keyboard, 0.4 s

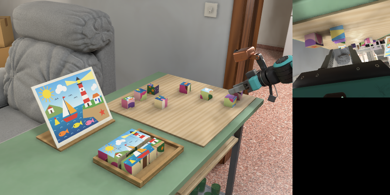R 368 492 1158, -67 56 48, -58 0 -81, 45. Camera 577, 0 42 91, 100 -1 0

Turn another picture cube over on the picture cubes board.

> f40 z17
